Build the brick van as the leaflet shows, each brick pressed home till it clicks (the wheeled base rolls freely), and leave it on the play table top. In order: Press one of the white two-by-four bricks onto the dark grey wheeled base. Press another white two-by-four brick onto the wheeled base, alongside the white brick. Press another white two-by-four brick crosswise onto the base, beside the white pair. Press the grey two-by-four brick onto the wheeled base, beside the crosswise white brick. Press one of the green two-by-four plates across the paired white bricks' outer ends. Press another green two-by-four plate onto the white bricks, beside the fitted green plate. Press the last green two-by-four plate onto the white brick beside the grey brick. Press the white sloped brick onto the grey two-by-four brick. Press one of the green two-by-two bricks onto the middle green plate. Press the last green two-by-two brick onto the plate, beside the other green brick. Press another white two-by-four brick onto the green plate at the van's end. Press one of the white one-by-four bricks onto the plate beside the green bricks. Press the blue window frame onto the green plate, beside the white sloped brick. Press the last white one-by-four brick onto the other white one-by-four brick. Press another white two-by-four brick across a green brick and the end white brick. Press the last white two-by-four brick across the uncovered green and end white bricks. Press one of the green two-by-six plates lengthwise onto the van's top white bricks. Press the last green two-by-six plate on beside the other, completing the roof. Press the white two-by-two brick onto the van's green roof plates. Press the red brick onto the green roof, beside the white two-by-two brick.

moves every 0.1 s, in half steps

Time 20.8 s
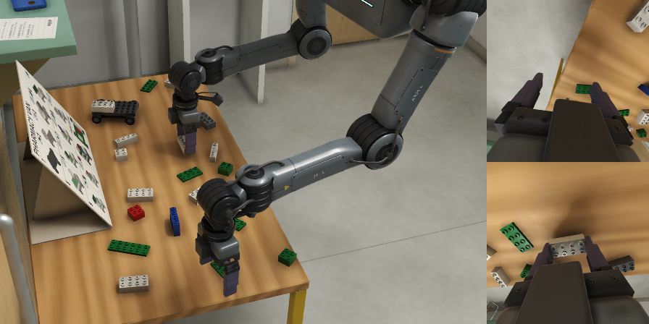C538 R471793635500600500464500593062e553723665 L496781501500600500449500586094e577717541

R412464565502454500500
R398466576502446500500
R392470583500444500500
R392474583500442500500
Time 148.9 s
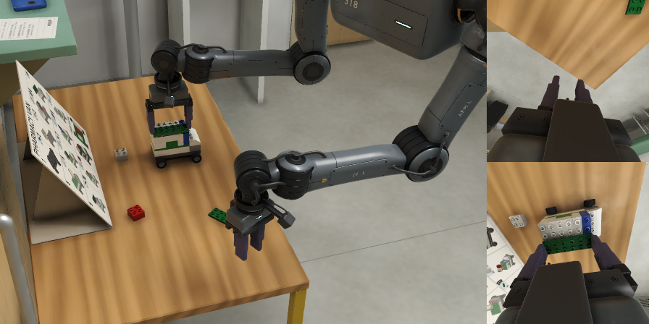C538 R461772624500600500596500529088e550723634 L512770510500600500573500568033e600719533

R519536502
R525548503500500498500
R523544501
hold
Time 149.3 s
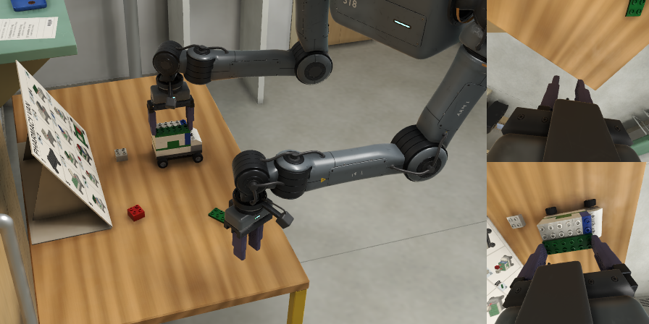C538 R462773625500600500596500529089e552723633 L511771510500600500573500568033e600718533

hold
hold
hold
hold
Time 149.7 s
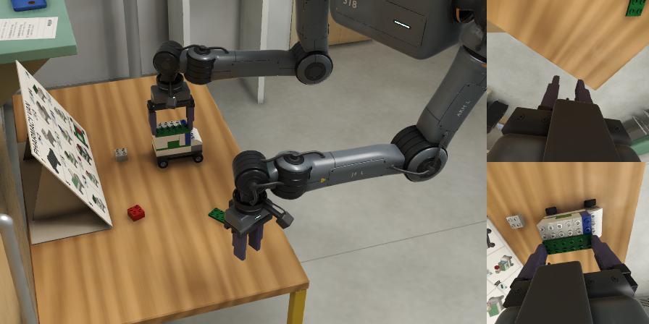C538 R462773625500600500596500529089e552723633 L511771510500600500573500568033e600719533

R506522499
R498506498500500498510
R495502497
R496502499500500500500
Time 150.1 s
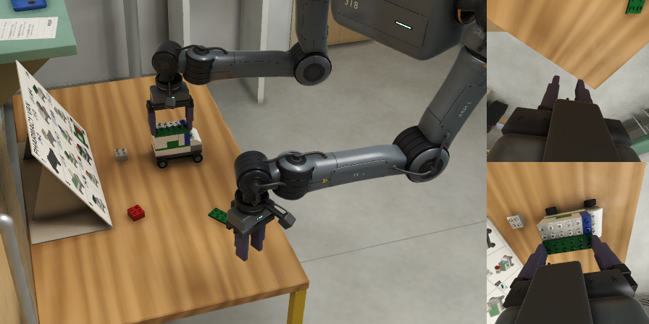C538 R461773625500600500596500529088e550724633 L513771510500600500573500568033e600719533

hold
hold
R502502500
R502500498
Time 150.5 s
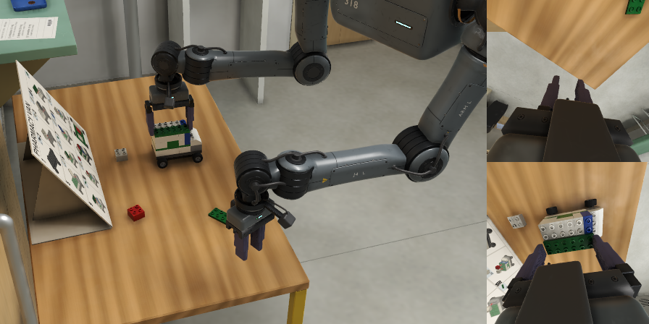C538 R461773625500600500596500529094e550723633 L512770510500600500573500568033e600719533

R503488495500502500500
R510478488500506500500
R521482467500516500500
R536494443500524500500
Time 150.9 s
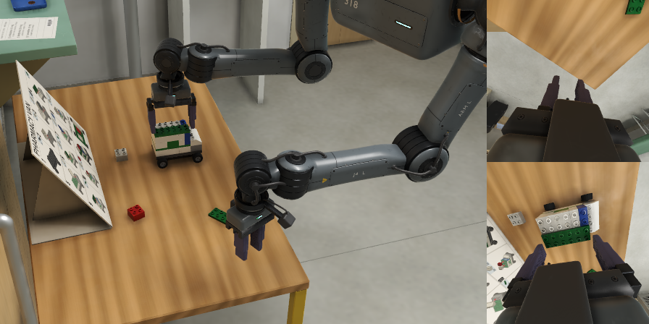C538 R464770621500600500597500523094e551723636 L512770510500600500573500568033e600719533

R550506421500534500500
R560516409500540500500
R562526402500542500500
R562534402498542500500
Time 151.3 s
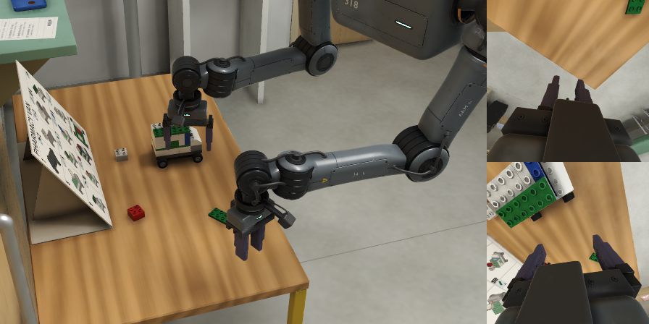C538 R476773601500600501600500494094e554722643 L513771510500600500573500568033e600719533

R564538402498544500500
R566540399500544500500
R561542405500542500500
R558542409498540498500
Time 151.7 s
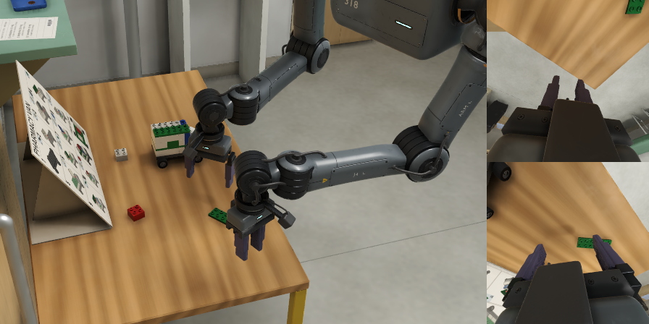C538 R489781583500600501594500466094e549722644 L513771510500600500573500568033e600719533

R550540421498534498500
R539536438498526500500
R524530460500516500500
R516526478500510500500
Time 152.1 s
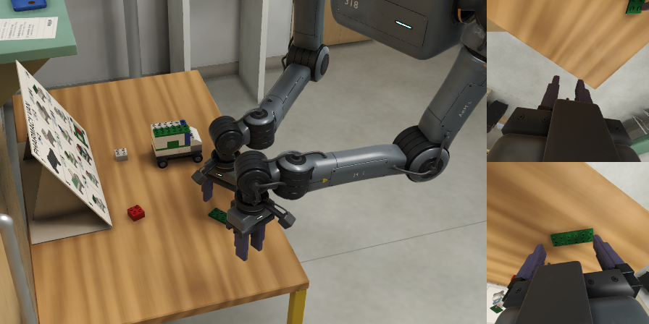C538 R499789567500600500583500445094e549723635 L513771510500600500573500568033e600719533

R508516488
R503508497
hold
R498502500
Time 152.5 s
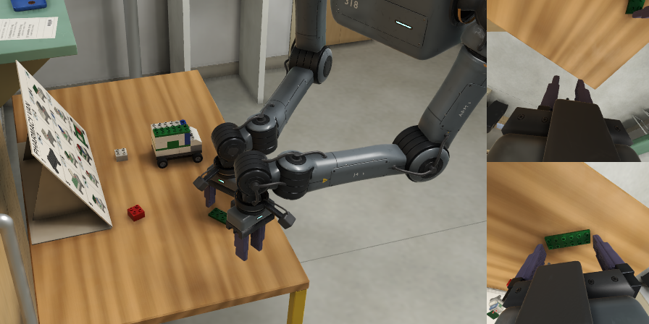C538 R500792565500600500582500442094e551723633 L513771510500600500573500568033e600719533

hold
hold
hold
R500506500
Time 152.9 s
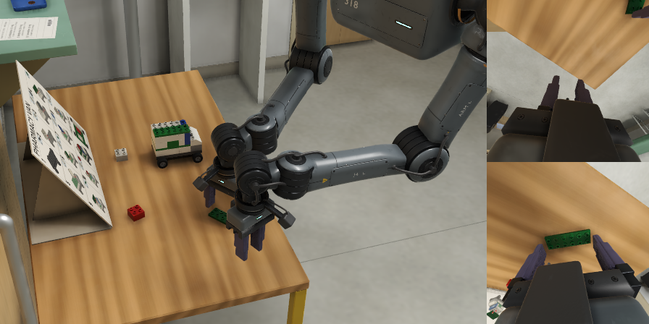C538 R500793565500600500582500442094e551723632 L512771510500600500573500568033e600719533

R500512500
R502518500
R502518500
R502514500
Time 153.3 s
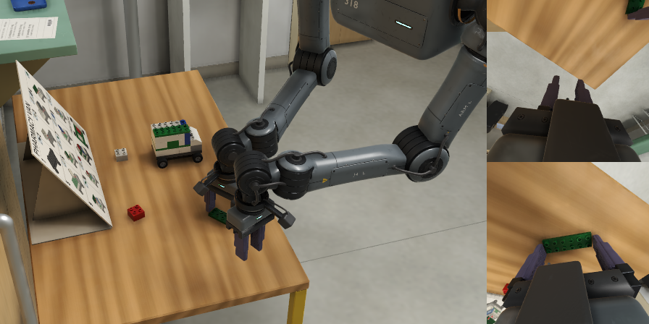C538 R500796565500600500582500442094e554723630 L512771510500600500573500568033e600719533

R500508500500500500481
hold
hold
hold
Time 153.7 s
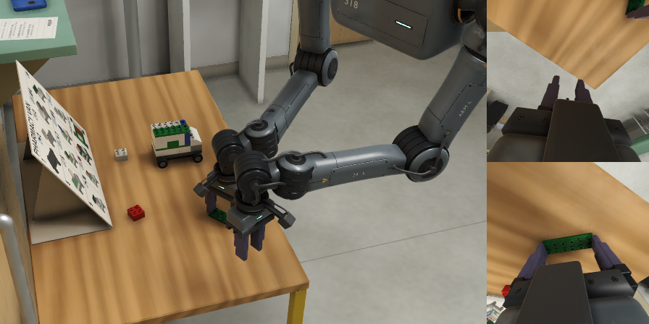C538 R500797565500600500582500442089e554723629 L512771510500600500573500568033e600719533

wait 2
R498498500
R495486505500498500500
R491470516500494500500
R477458542500486500500
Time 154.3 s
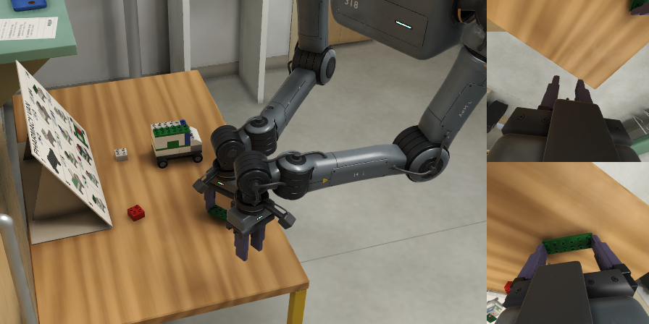C538 R499793566500600500583500444088e552723632 L513771510500600500573500568033e600719533

R459448566500476500500
R446440590500466500500
R437438604500460500500e518490543
R433438611502458500500e524492523
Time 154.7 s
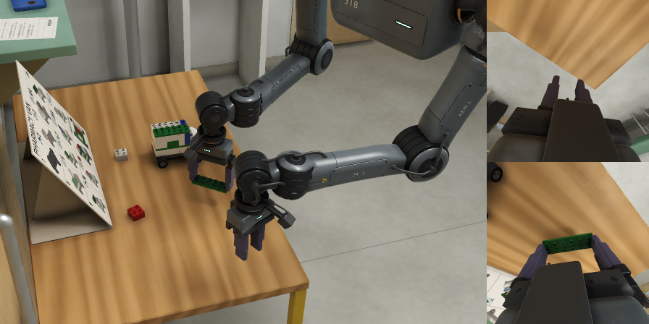C538 R490782581500600499593500462088e553722643 L512771510500600500573500568033e600719533

R433440611502458500500e519496504
R433448611500458500500e510502488
R433458611500458500500e497504476
R432470609502458500500e483506469
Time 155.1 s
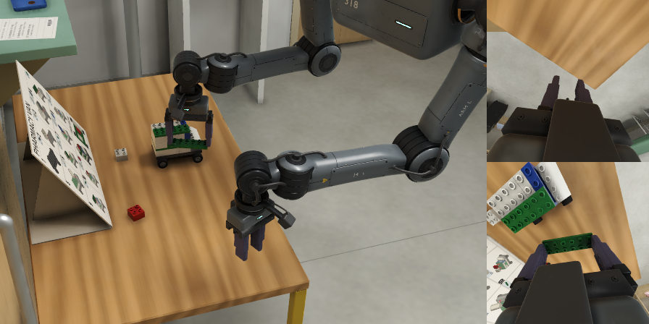C538 R473769610500600499600500498088e556722641 L513771510500600500573500568033e600719533

R435484603502460500500e473508469
R445498586500466502500
R457504567500474502500
R473510543502482500500
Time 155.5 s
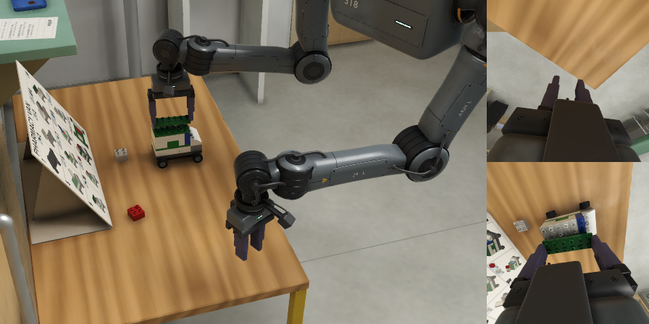C538 R461767629500600499597500524088e550723634 L512771510500600500573500568033e600718533

R483512524502490500500
R490510512
hold
R498502500
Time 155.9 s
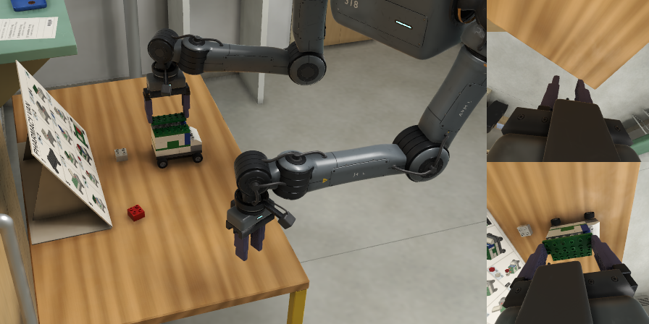C538 R459769633501600500596499529088e548723634 L512771510500600500573500568033e600718533

hold
hold
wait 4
R504502499
R506504499500498500500
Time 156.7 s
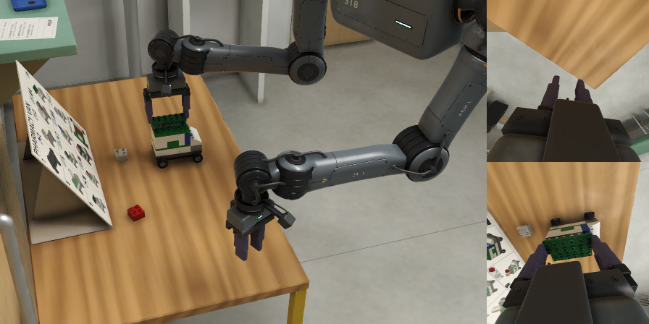C538 R459769633500600500596499529088e548723633 L512771510500600500573500568033e600718533

R504508501
R500510502
R500508498
R499506496
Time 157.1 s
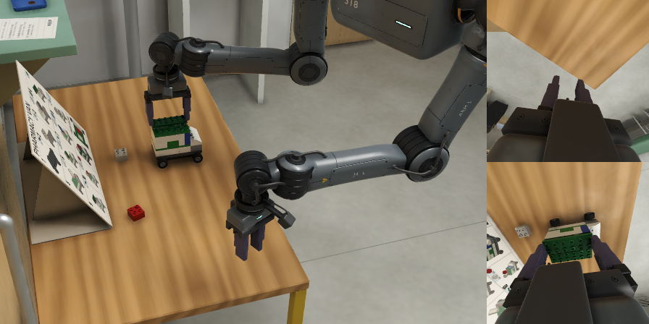C538 R459771633500600500596500529088e549723633 L512771510500600500573500568033e600718533

R501506496
R502504498
R502504498
R502506498
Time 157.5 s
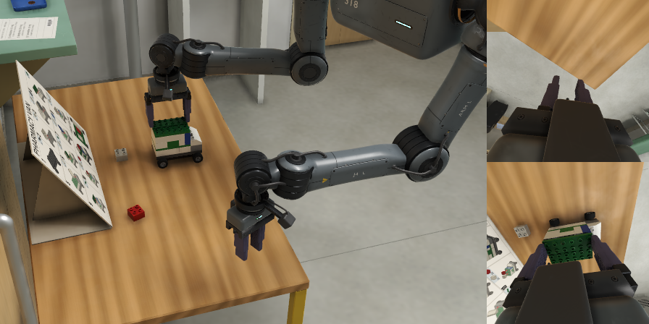C538 R459772632500600500596500529088e549723633 L512771510500600500573500568033e600718533

R505512497
R509522496
R516534497
R522546497
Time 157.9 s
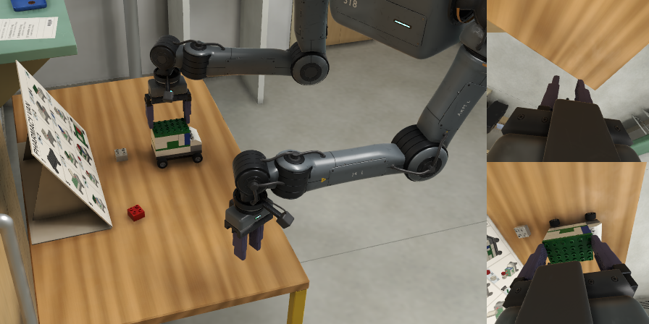C538 R459773632499600501596501529089e550723633 L512771510500600500573500568033e600718533

R521544495
R521542495
R521542495
hold
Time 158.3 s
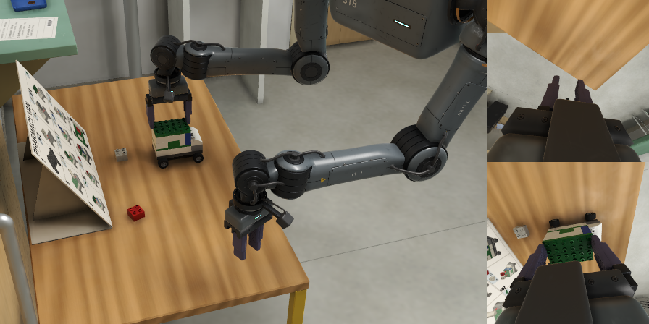C538 R460773632500600501596500529088e551723633 L512771511500600500573500568033e600718533

hold
hold
R507522496
R497506497498500498510
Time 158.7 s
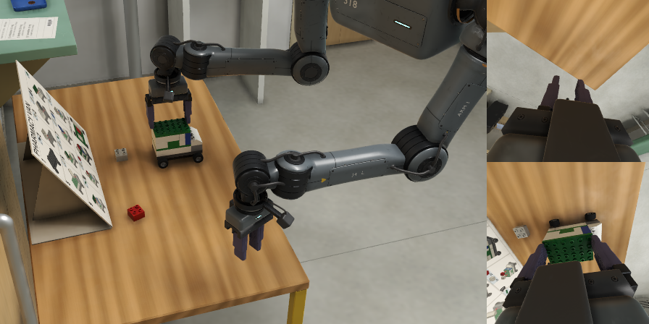C538 R460773632500600501596500529088e550723633 L512771510500600500573500568033e600719533

R495502497
hold
R500502500
R500500500500500500500
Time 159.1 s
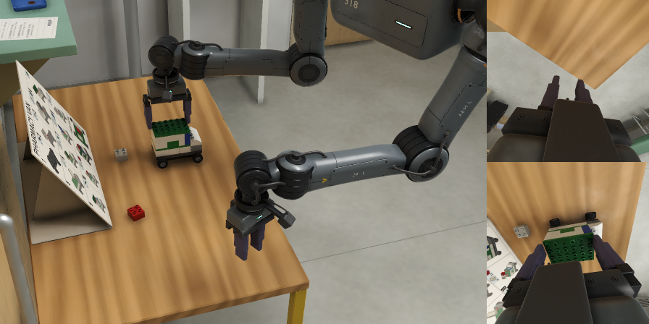C538 R459773632500600500596500529094e549723632 L512770510500600500573500568033e600719533

R496488499
R487476499500500500460
R468474495500500500460
R451478490500500500460
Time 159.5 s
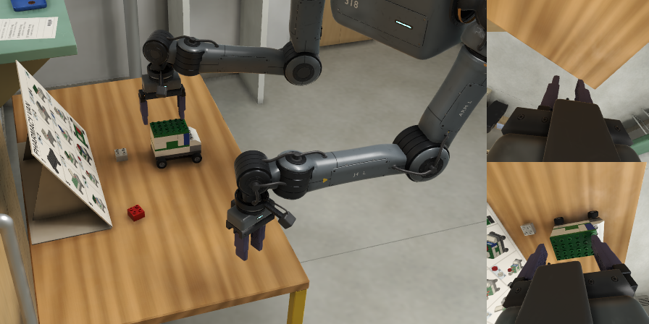C538 R454769631500600500596499529081e545723633 L513771510500600500573500568033e600718533

R431486487500500500464
R420496483
R418508483
R423520484
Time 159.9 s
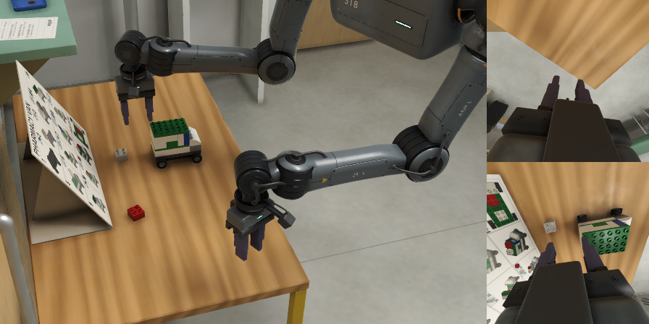C538 R437769627501600500596499529052e528722632 L512770510500600500573500568033e600718533

R436536488
R449550491
R466558493500502502500
R481560496
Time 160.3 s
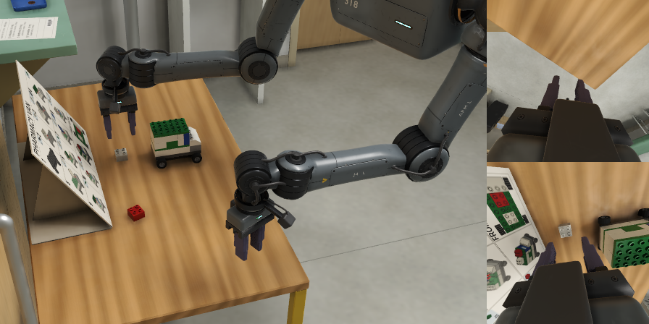C538 R427780625501600500596499528052e517720627 L512770510500600500573500568033e600718533

R491558498
R500552498
R500534500
R500518502
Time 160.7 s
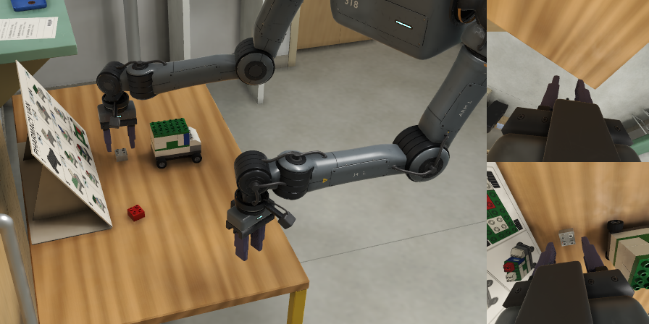C538 R426789625500600500596499528052e515719625 L513771510500600500573500568033e600718533

R500508502
R500504500
hold
hold
hold
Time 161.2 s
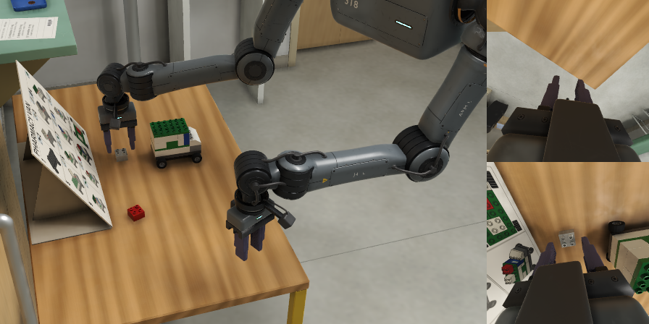C538 R426790625500600500596500528052e515719625 L512771510500600500573500568033e600718533

R500510502
R500520502
R498526502
R498528502
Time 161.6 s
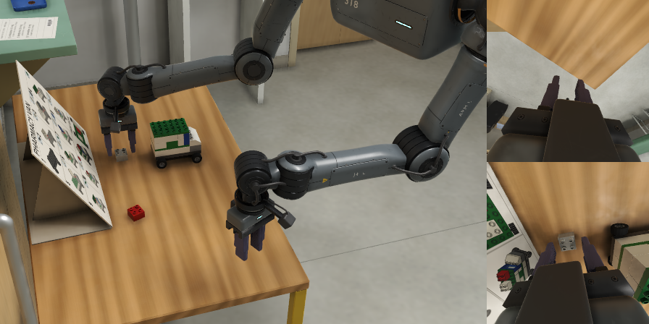C538 R426794626500600500596500528052e514719624 L513771510500600500573500568033e600718533

R498522500
R500512500500498500465
hold
hold
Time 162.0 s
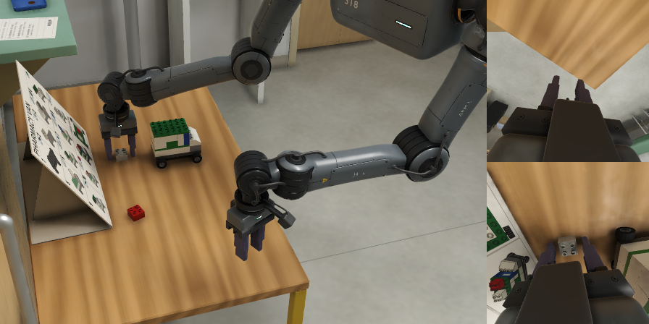C538 R426797626500600500596500529051e513718624 L512771510500600500573500568033e600718533

hold
hold
hold
R500498500
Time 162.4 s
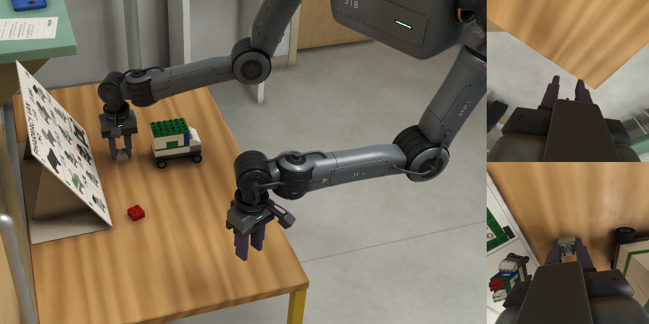C538 R426797626500600500596500529030e513718624 L512771510500600500573500568033e600718533

R500486500
R500470500500502500500
R502450500500504500500
R506434499500510500500
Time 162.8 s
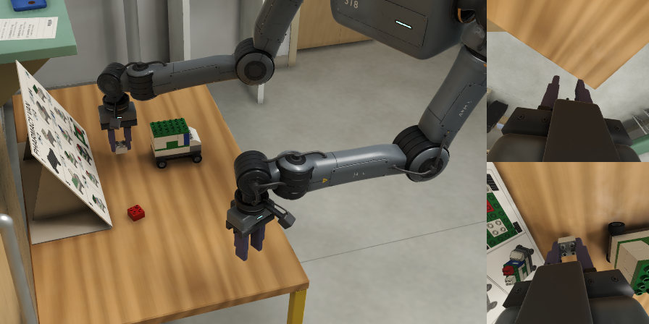C538 R426788626500600500596500527030e515719625 L512771510500600500573500568033e600718533

R518424500500526500500
R529420502500542498500
R539424502500558498500
R546430502500570500500
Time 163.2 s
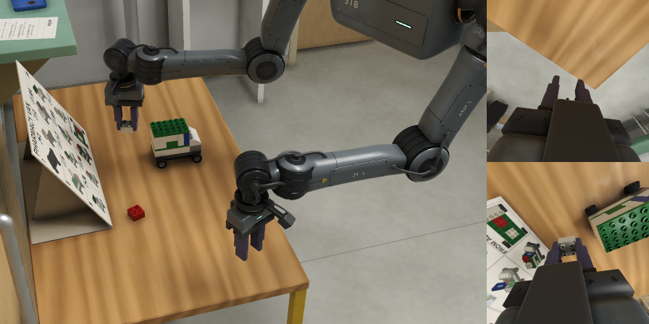C538 R433771626500600500600500491030e521721630 L512771510500600500573500568033e600718533

R550446503500574500500e534506542
R552462503500574498500
R551478501500574498500
R549490501500574498500
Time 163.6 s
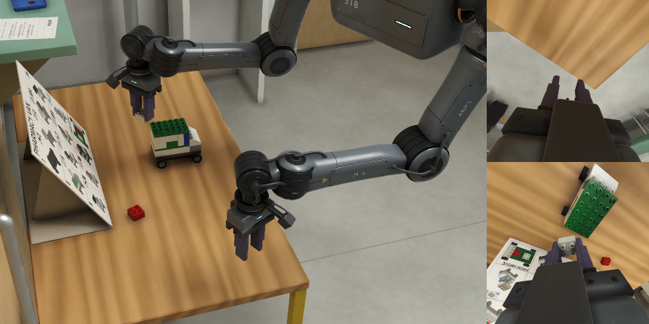C538 R445763626500600500579500438030e528722640 L512771510500600500573500568033e600718533

R548500502500574500500
R544506503500568500500
R539512502500558498500
R531516501500546500500
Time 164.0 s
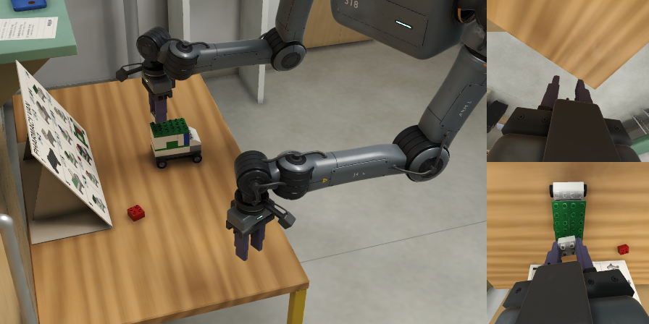C538 R453765627500600500544500410030e534721647 L513771510500600500573500568033e600718533

R520516500500530500500
R512514499500518500500
R504510501500508500500
hold
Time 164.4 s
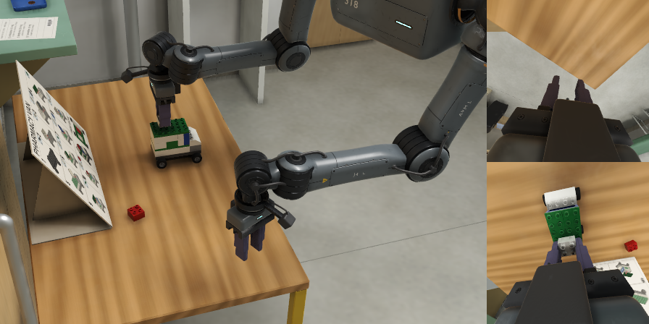C538 R456768627500600500529500404030e537721647 L512771510500600500573500568033e600718533

R498502500
R498502500500500500500
hold
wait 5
R500504500
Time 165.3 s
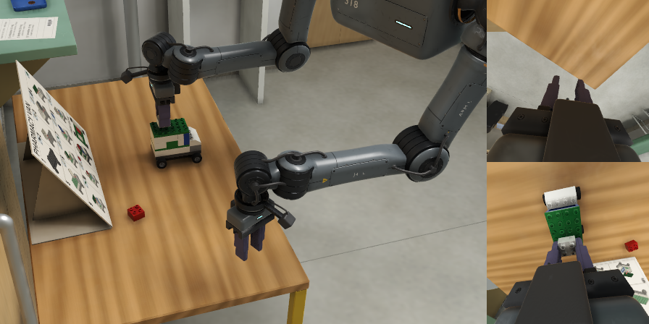C538 R456768627500600500529500404030e537722646 L512771510500600500573500568033e600718533

R500508500
R500510500
R500512500
R500512500
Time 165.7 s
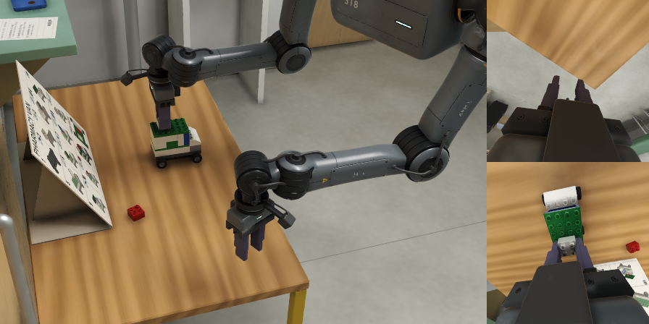C538 R456770627500600500529500404030e538722644 L512771510500600500573500568033e600718533

R502512500
R506518501
R513526501
R516530500
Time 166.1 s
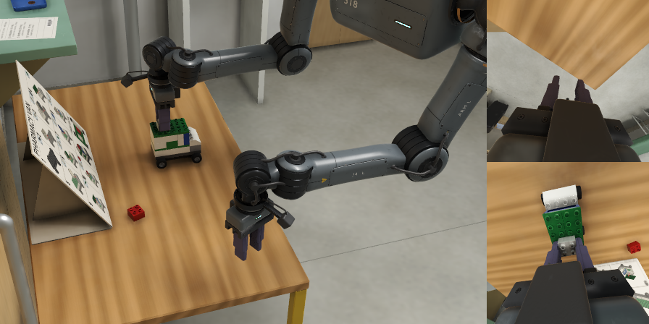C538 R456771627499600500529500404031e538722643 L512771510500600500573500568033e600718533

R512526499
hold
hold
R506514501
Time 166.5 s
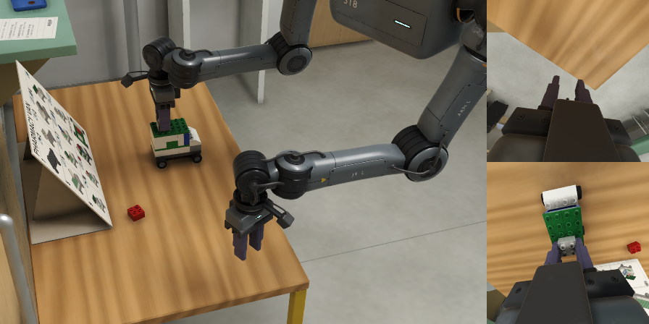C538 R456771627499600500529500404030e539722643 L512771510500600500573500568033e600718533

R502504500500502498511
R500502500
hold
hold
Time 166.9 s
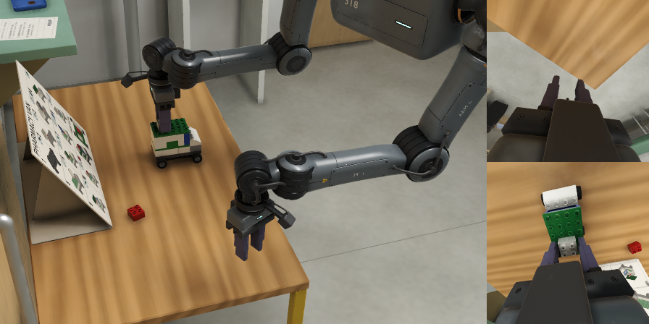C538 R456772627500600500528500404041e538722643 L512771510500600500573500568033e600719533

R500498500
R500488500
R498478498
R499470494500498500500
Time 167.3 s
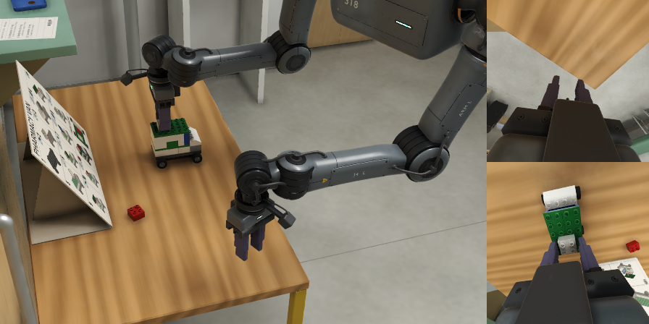C538 R456770627500600499528499404041e537722645 L513771510500600500573500568033e600718533

R497470484500496500511
R491482459500492500500
R484496430500488500500
R478512402500486500500
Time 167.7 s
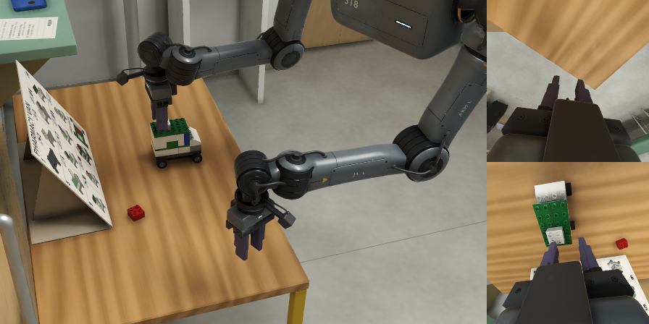C538 R454765618500600500534500406041e532721646 L512771510500600500573500568033e600718533

R475526387500482500500
R475538379500480500500
R475544379498480500500
R476548380498480500500
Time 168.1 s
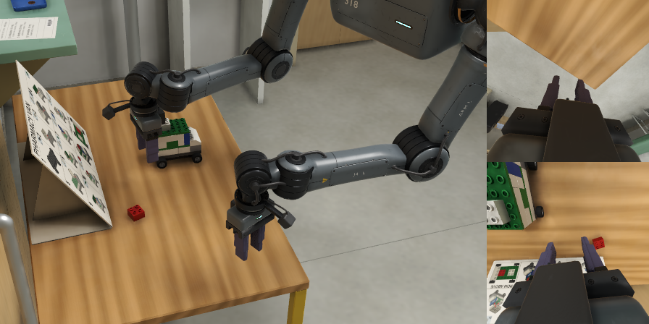C538 R449773592501600500547500412052e524722630 L512771510500600500573500568033e600718533

R475552389500482502500
R479552406500484502500
R485550425498488500500
R491544451498492500500
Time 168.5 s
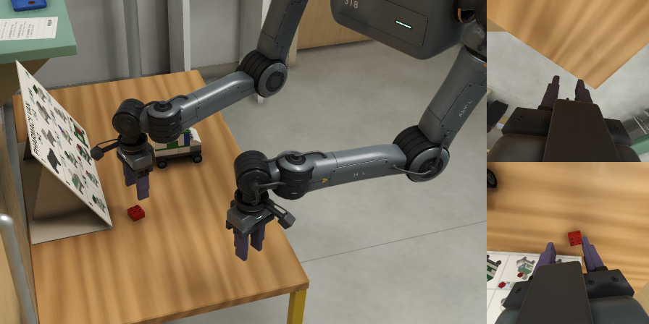C538 R444783573500600500557500418052e520718609 L512770510500600500573500568033e600718533

R494536473
R497524488500498500500
R499514496
hold
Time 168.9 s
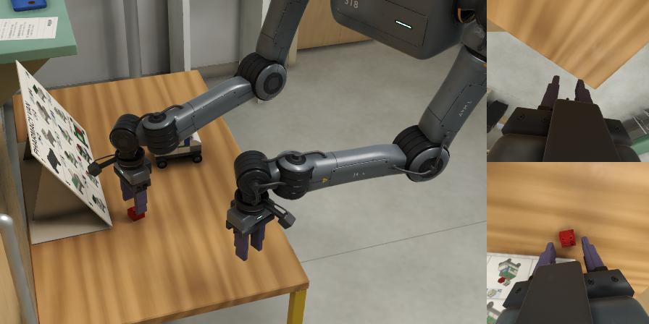C538 R443790567501600500559500419052e519716603 L512771510500600500573500568033e600718533

hold
hold
hold
R500510500
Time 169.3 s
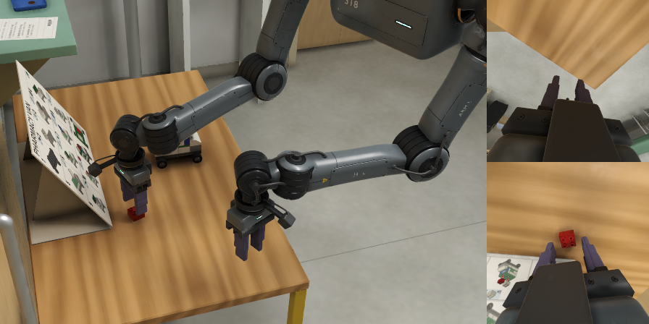C538 R443790567500600500559500419052e519716603 L512771510500600500573500568033e600718533

R502522502500498500500
R502528502
R502528500
R500520498
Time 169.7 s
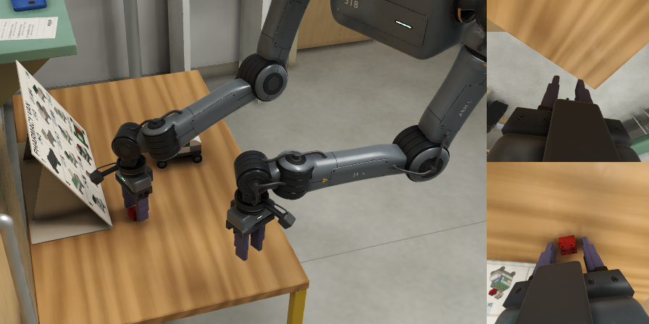C538 R444796567501600500560500420052e519716601 L513771510500600500573500568033e600718533

R500510498500500502465
hold
R500502502500500500500
hold
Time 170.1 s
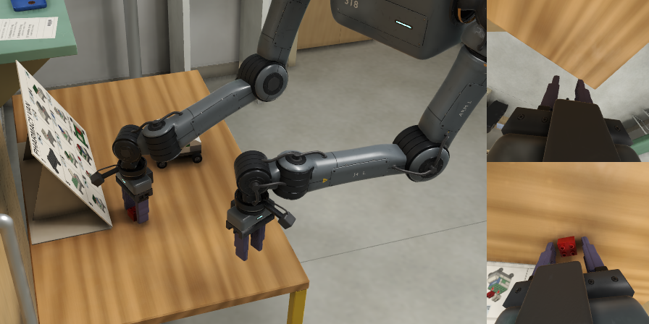C538 R444797567500600500560500420045e519716600 L513771510500600500573500568033e600718533

hold
hold
hold
hold
R500498502
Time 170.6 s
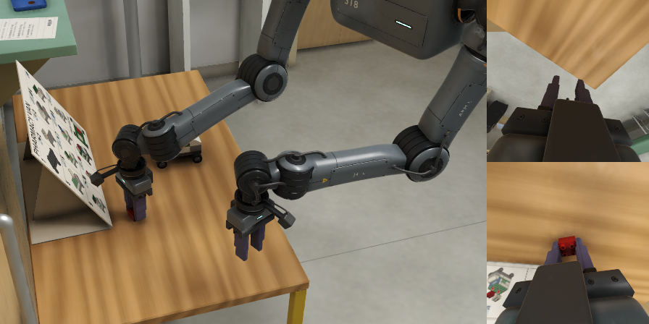C538 R443797567500600500560500420030e519716600 L512771510500600500573500568033e600718533

R503486505
R507470515500502500500e512512526
R512454536500506500500e521520549
R522442563500510500500
